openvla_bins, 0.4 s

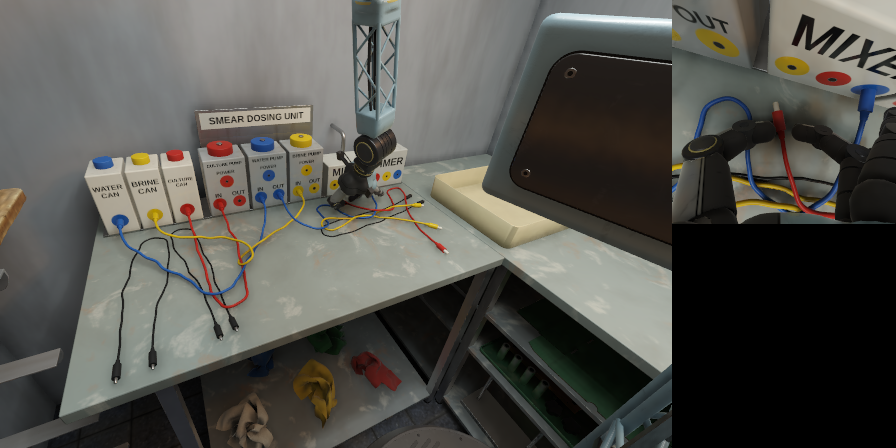R 33 -73 1028, -24 45 86, 81 -40 43, 19, tips 0 -22 158, 30 125 156, 0 20 160, -30 125 157. Camera 1332, 7 -82 -56

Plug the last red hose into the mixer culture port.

136 125 136 126 124 133 31 128 128 128 128 128 128 128 128 128 128 128 128
